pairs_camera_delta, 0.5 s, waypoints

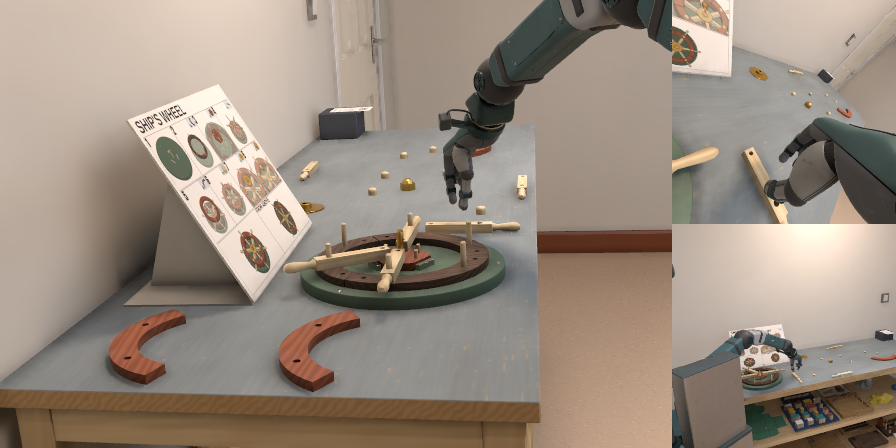R 206 -43 1531, -1 97 23, -23 -22 95, 18, tips 15 24 124, 15 70 126, 6 43 74. Base. Camera 417, -7 -97 -25

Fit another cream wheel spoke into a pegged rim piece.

position x=+3 y=+41 z=+8 rotation rx=+0.0 ry=+0.0 rz=+0.1 grip=+2 thumb thumb_x=+0 thumb_y=+0 thumb_z=+0 index index_x=+0 index_y=+0 index_z=+0 middle middle_x=+0 middle_y=+0 middle_z=+0 | base forward=+0 left=+0 turn_left=+0.0
